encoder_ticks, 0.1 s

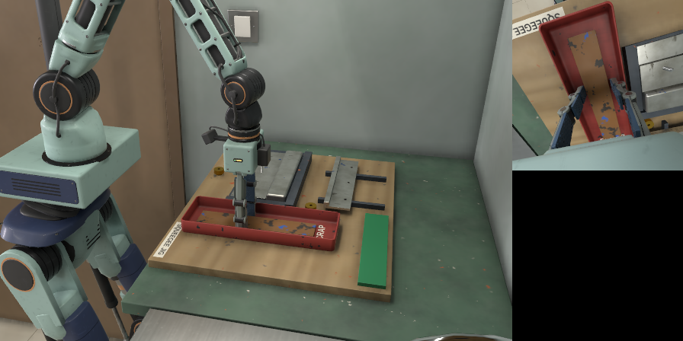R joints -6 24 -11 123 9 34 -13, 428 -21 43, 1 1 -100, -3 100 1, 56. Torso joints 415. Base. Camera 714 -982 644, -24 86 -44, 96 26 0
1977,2319,1924,3447,2147,2431,1903,56,415,0,0,2048

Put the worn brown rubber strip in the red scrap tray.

1976,2321,1923,3447,2146,2428,1904,62,415,0,0,2048
